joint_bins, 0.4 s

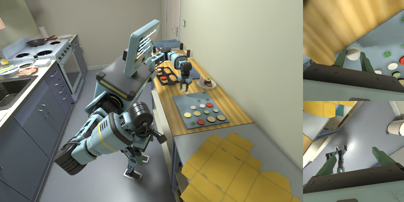R joints 157 76 -96 113 112 -115 41, 378 -411 256, 0 0 -100, 0 -100 0, 110. L joints -42 105 73 125 95 -88 122, 400 353 75, 0 -1 -100, 96 -29 0, 42. Torso joints 388. Base. Camera 565 -743 823, -31 72 -62, 93 36 -6

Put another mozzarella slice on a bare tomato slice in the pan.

128 128 128 128 128 128 128 255 144 62 125 139 119 103 78 94 128 128 128 128
